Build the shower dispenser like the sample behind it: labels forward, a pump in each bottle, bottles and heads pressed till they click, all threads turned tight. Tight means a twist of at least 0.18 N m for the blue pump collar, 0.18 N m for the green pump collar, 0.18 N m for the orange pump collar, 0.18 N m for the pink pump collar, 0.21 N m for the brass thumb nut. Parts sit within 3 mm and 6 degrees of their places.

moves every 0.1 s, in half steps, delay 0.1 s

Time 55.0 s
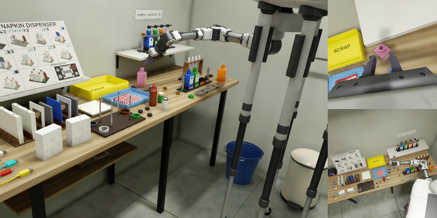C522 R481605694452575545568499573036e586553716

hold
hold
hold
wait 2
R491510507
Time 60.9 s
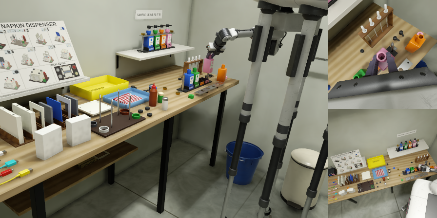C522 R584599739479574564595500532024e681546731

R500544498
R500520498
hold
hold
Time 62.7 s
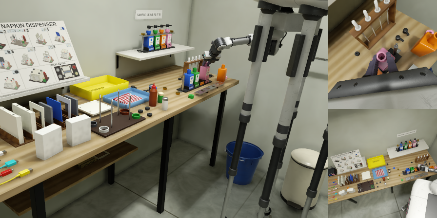C522 R580612747479574564595500531024e679554732

R500500500
R500510500
R500522502
R500526502
R499524504
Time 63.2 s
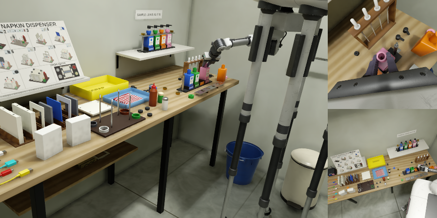C522 R580614747479574564595500531024e679555732

R499520506
R499526506
hold
hold
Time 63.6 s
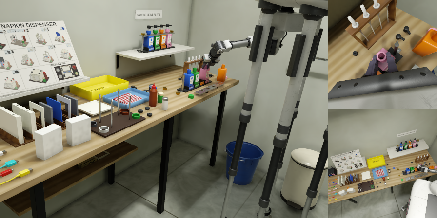C522 R580616748479573565595500531024e679557732

R497516508
R497508508
R497500508
R497496508
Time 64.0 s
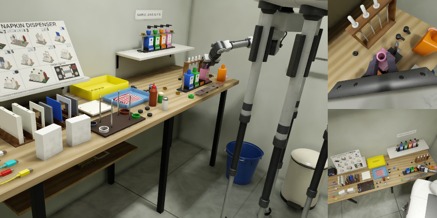C522 R580616748479573565595500531024e679557732

R497494508498500500500
hold
hold
R497494508502500500512
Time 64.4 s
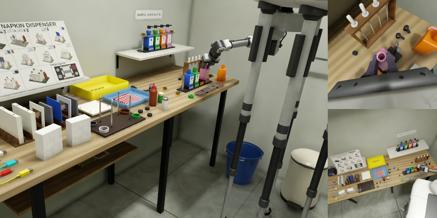C522 R580616748480575563595500531024e679557732

hold
hold
hold
hold
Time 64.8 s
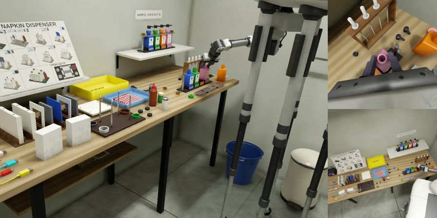C522 R580615749480575563595500531036e678556732

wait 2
R502480500
R506456503498500500500
R526440516486500496500
R550440531473500490500
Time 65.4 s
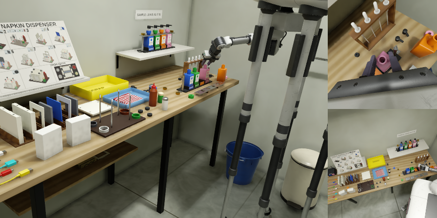C522 R582608750481577561595500531036e682551731

R572458546460500486500
R585482556450500485500
R591494559446500484500
R591496557448498483500
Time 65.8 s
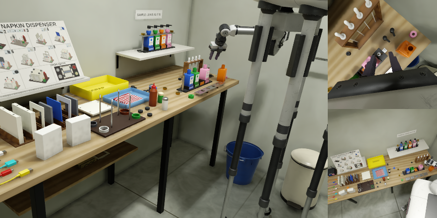C522 R597602760489592536595500531036e692546725

R588502553450498483500
R577510545456500486500e495500503
R548524529471500492500e493506505
R522530513486500496500
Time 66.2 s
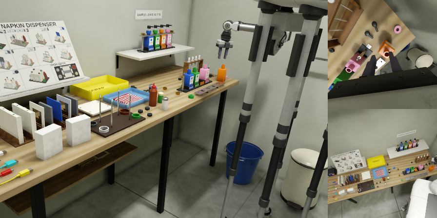C522 R614603770499600503595500531036e694546724

R508522503496500497500
R502508502
hold
hold
hold
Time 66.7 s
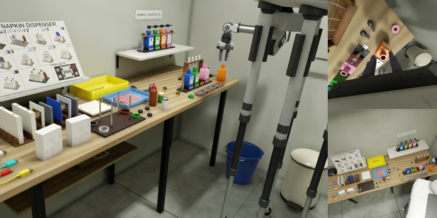C522 R615607771500600500595500531036e693548724

R504512484
R506526471
R506544475
R502556488
R501550496500500498500e498518502
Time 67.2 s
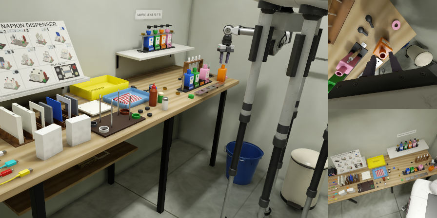C522 R616614767500600500595500531036e696552723

R500532498
R500512500
R500504500
hold
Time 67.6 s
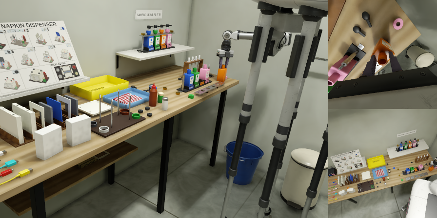C522 R616620766501600500595499531036e695553723

hold
R500500500500500500496
hold
hold
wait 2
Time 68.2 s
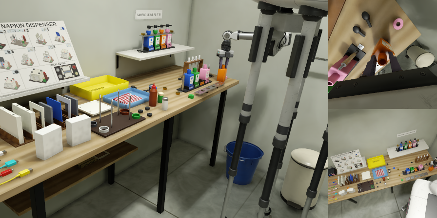C522 R616620766501600500595499531032e695554723

R500500500500500500496
hold
R500500500500500500496
hold
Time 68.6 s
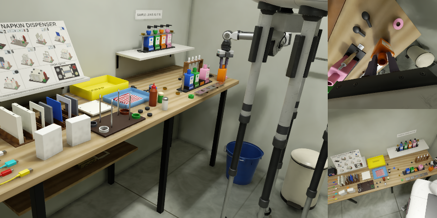C522 R616620766501600500595499531024e695554723

R500500500500500500496
hold
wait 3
R500478500
R500454500
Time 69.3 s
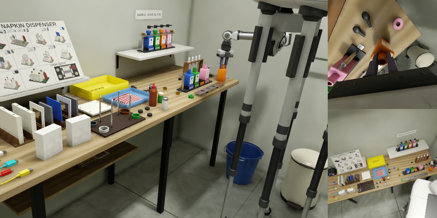C522 R616619766501600500595499531023e695553723

R500422500e500460498
R496398497500502500500e501444496
R486390488502514500500e492440499
R471398478500530500500e486448502
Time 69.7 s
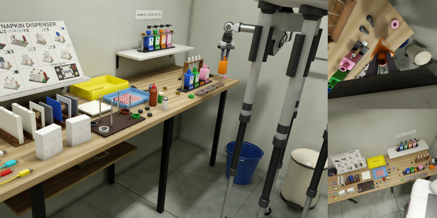C522 R616602766501600500596499529023e695546723

R451418463500550500500e473450508
R436438453500566500500e462452513
R427460443500576500500e453456516
R425474443500580502500e451462515
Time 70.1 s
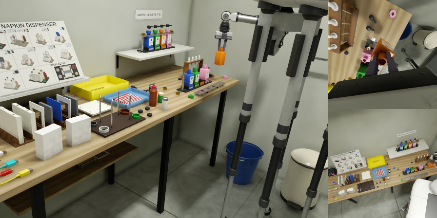C522 R605587758501600501600499490023e690535724

R423480443500580502500e447462515
R425480443500580500500e444460512
R425480441498580500500e438460512
R425482443500580500500e437488519
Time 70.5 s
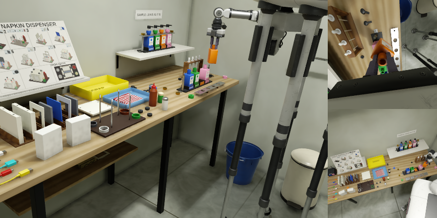C522 R589582746501600501578500437023e679527727

R425496445500580502500
R427520445500576502500
R443554458500560500500
R463584473500540500500e462522515
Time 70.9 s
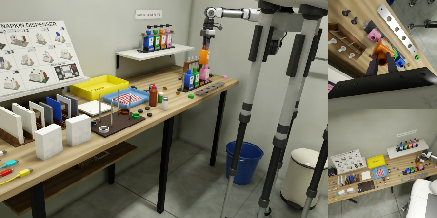C522 R573584734500600501533501406023e665524731

R484598488500520500500e478536515
R496594497e490538513
R500572500e497532510
R502546500e499524506
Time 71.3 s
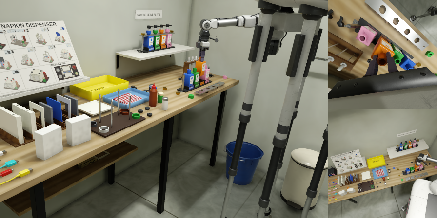C522 R570604732501600501521501402023e659531734

R502520500e502510502
hold
R500498500
hold
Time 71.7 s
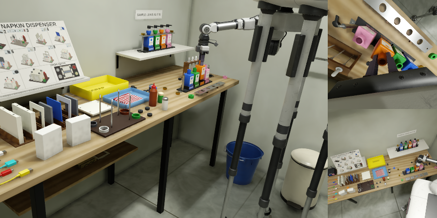C522 R570608732500600501521501402023e659534735

hold
hold
R499508504498502502500
R499520506
R501524504
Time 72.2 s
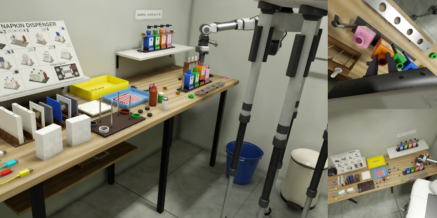C522 R570611733500600500520500402023e659536735

R500520500
R500510498
hold
hold
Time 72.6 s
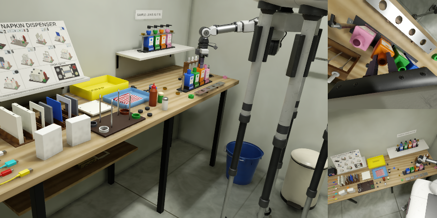C522 R570614732500600500520500402023e659537736

R500512500
R500526502
R500530502e494514503
R500526500e498506502
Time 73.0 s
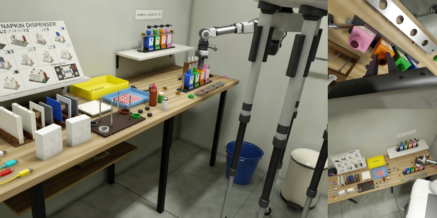C522 R570618733500600500520500402023e658539736

R500526500
R500534500
R500534502
hold
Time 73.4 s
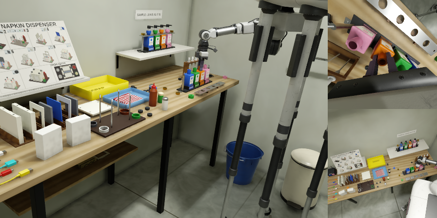C522 R570618732500600500520500402023e658539736

hold
R500522502
R500510502
R500502502
R500494502
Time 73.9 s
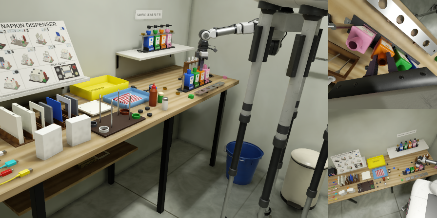C522 R570618732500600500520500402023e658539736

hold
hold
R500494502500500500513
hold
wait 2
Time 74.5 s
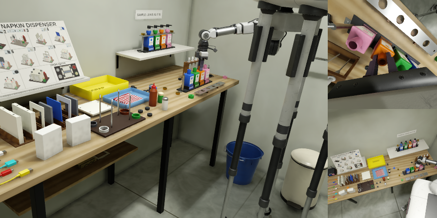C522 R570618732500600500520500402023e658539736

hold
hold
hold
hold
R500482500500500500521
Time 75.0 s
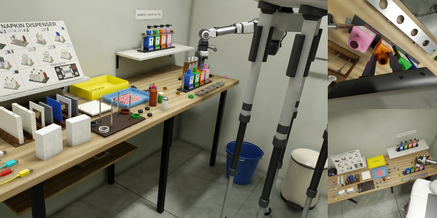C522 R570617733500600500520500402036e659539736

R503462496500498500500e505476495
R510436487500490500500e514462490
R520426474500478500500e524460487
R537454453500456500500e538476487
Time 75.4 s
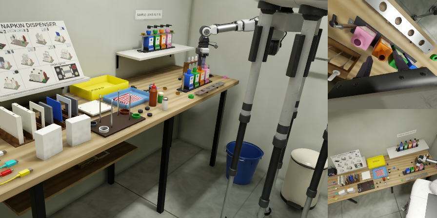C522 R571607731500600500525500403057e662532734

R552496434500440500500e544500490
R556534429500436500500e544516492
R552556432500440500500
R542576443500450498500
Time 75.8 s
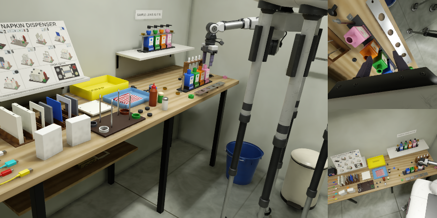C522 R580606720500600500557501418057e669533733

R532586458500462498500
R520588472498476500500e501544508
R512582486498488500500e495538507
R505564495500494500500
